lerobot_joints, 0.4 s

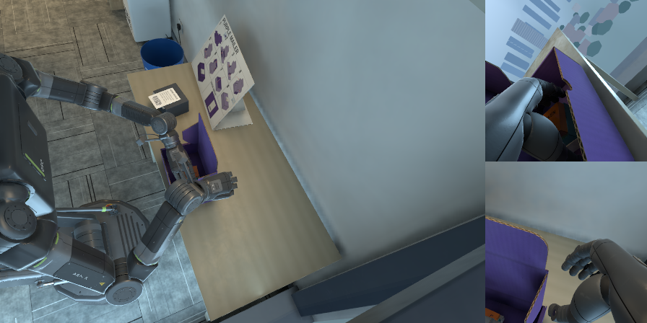R joints 31 25 -13 114 34 -85 40, 513 -167 996, 14 42 -90, 99 -8 11, 52, tips 15 14 125, 21 80 125, 4 80 125, -13 81 122, -27 83 109. L joints 36 21 -51 89 70 -56 -58, 437 -25 805, 21 -20 -96, 6 98 -19, 96, tips 15 12 123, 21 -105 124, 3 -105 125, -13 -106 122, -28 -104 103. Torso joints 323. Base. Camera 316 -550 1862, 30 42 -86, 92 -37 14
{"right_j1.pos": 31.2, "right_j2.pos": 24.7, "right_j3.pos": -13.3, "right_j4.pos": 114.4, "right_j5.pos": 34.1, "right_j6.pos": -84.8, "right_j7.pos": 39.8, "right_grip.pos": 54, "right_thumb_x.pos": 15.0, "right_thumb_y.pos": 13.7, "right_thumb_z.pos": 124.8, "right_index_x.pos": 21.1, "right_index_y.pos": 80.3, "right_index_z.pos": 125.3, "right_middle_x.pos": 4.1, "right_middle_y.pos": 80.2, "right_middle_z.pos": 125.1, "right_ring_x.pos": -12.7, "right_ring_y.pos": 80.9, "right_ring_z.pos": 121.6, "right_little_x.pos": -27.2, "right_little_y.pos": 82.6, "right_little_z.pos": 109.4, "left_j1.pos": 35.8, "left_j2.pos": 21.2, "left_j3.pos": -51.0, "left_j4.pos": 89.0, "left_j5.pos": 70.1, "left_j6.pos": -56.3, "left_j7.pos": -58.4, "left_grip.pos": 100, "left_thumb_x.pos": 14.6, "left_thumb_y.pos": 12.3, "left_thumb_z.pos": 122.9, "left_index_x.pos": 21.0, "left_index_y.pos": -104.7, "left_index_z.pos": 124.5, "left_middle_x.pos": 3.5, "left_middle_y.pos": -105.1, "left_middle_z.pos": 125.2, "left_ring_x.pos": -12.9, "left_ring_y.pos": -105.7, "left_ring_z.pos": 121.6, "left_little_x.pos": -27.9, "left_little_y.pos": -103.7, "left_little_z.pos": 102.6, "t1.pos": 323.4, "forward.pos": 0.0, "left.pos": 0.0, "turn_left.pos": 0.0}

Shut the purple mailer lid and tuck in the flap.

{"right_j1.pos": 54.2, "right_j2.pos": 20.8, "right_j3.pos": -24.3, "right_j4.pos": 106.0, "right_j5.pos": 33.3, "right_j6.pos": -99.5, "right_j7.pos": 34.9, "right_grip.pos": 53, "right_thumb_x.pos": 15.1, "right_thumb_y.pos": 13.6, "right_thumb_z.pos": 124.9, "right_index_x.pos": 21.0, "right_index_y.pos": 80.6, "right_index_z.pos": 125.3, "right_middle_x.pos": 4.1, "right_middle_y.pos": 80.5, "right_middle_z.pos": 125.1, "right_ring_x.pos": -12.7, "right_ring_y.pos": 81.2, "right_ring_z.pos": 121.6, "right_little_x.pos": -27.2, "right_little_y.pos": 82.1, "right_little_z.pos": 109.4, "left_j1.pos": 34.1, "left_j2.pos": 21.0, "left_j3.pos": -50.2, "left_j4.pos": 86.0, "left_j5.pos": 74.6, "left_j6.pos": -54.6, "left_j7.pos": -64.5, "left_grip.pos": 91, "left_thumb_x.pos": 17.3, "left_thumb_y.pos": 1.0, "left_thumb_z.pos": 125.9, "left_index_x.pos": 21.0, "left_index_y.pos": -104.9, "left_index_z.pos": 124.4, "left_middle_x.pos": 3.5, "left_middle_y.pos": -105.3, "left_middle_z.pos": 125.2, "left_ring_x.pos": -12.8, "left_ring_y.pos": -105.0, "left_ring_z.pos": 122.1, "left_little_x.pos": -28.3, "left_little_y.pos": -103.6, "left_little_z.pos": 102.4, "t1.pos": 322.8, "forward.pos": 0.0, "left.pos": 0.1, "turn_left.pos": 0.0}
